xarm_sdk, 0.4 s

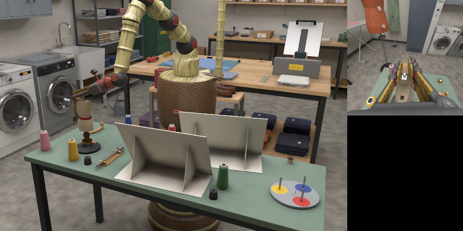R 547 -445 299, 2 -92 -40, -99 -6 9, 19. Base. Camera 1934 559 805, -89 -30 -35, -32 95 1
arm.set_servo_cartesian([546.5, -445.2, 299.3, 167.3, -65.6, -74.8])
arm.set_gripper_position(121)
base.move(0.0, 0.0, 0.0)

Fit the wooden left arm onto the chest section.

arm.set_servo_cartesian([546.2, -445.3, 299.4, 167.2, -65.6, -74.8])
arm.set_gripper_position(257)
base.move(0.1, 0.1, 0.0)
